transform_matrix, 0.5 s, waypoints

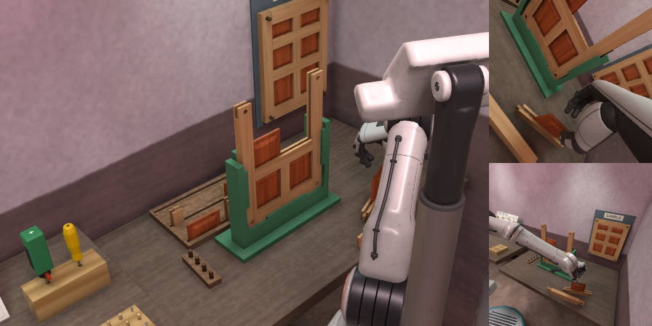R 330 -653 155, 2 -34 -94, 100 6 0, 42, tips 21 35 176, 34 98 178, 9 98 178, -14 57 94, -30 56 85. Base. Camera -205 745 1133, 49 -67 -55, -83 -56 -5
matrix: -0.061 0.998 0.022 0.330 0.938 0.065 -0.342 -0.653 -0.342 0.000 -0.940 0.155; gripper: 0.042; thumb: 0.021 0.035 0.176; index: 0.034 0.098 0.178; middle: 0.009 0.098 0.178; ring: -0.014 0.057 0.094; little: -0.030 0.056 0.085
base: 0.000 0.000 0.000

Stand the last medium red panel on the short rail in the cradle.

matrix: -0.060 0.998 0.022 0.330 0.939 0.064 -0.338 -0.653 -0.339 0.000 -0.941 0.145; gripper: 0.032; thumb: 0.021 0.040 0.176; index: 0.034 0.090 0.178; middle: 0.009 0.090 0.178; little: -0.030 0.055 0.085
